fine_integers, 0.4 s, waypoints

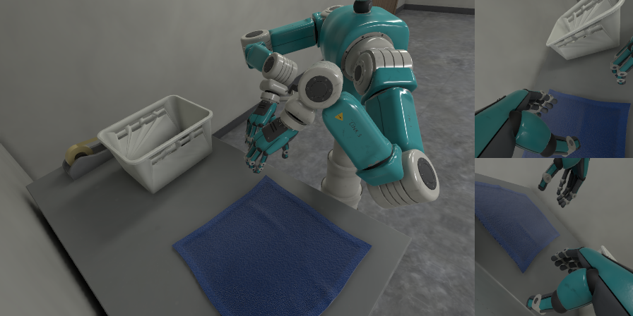R 266 157 81, -2 21 -98, 71 69 13, 52, tips 10 0 82, 14 62 82, 3 62 83, -8 62 80, -19 62 71. L 271 278 139, -1 -12 -99, -98 -17 3, 49, tips 10 -1 82, 14 -60 83, 2 -60 82, -8 -61 80, -18 -59 72. Camera 301 655 476, 5 -75 -65, -99 3 -11
26613,15687,8060,-11626,-27944,-2754,5167,1005,5,8232,1386,6169,8237,269,6155,8270,-820,6239,8030,-1861,6245,7078,27090,27815,13882,23306,-19587,1050,4891,1013,-129,8196,1395,-5978,8288,239,-6042,8245,-819,-6051,7997,-1766,-5851,7212

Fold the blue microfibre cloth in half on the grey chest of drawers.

26108,20108,5526,-10602,-28309,-2356,5172,1012,49,8176,1382,6215,8248,268,6170,8271,-825,6309,8032,-1859,6327,7040,14074,36453,7635,25929,-16990,1263,4875,1020,-149,8198,1394,-5981,8286,236,-6030,8244,-822,-6061,7957,-1766,-5993,7176
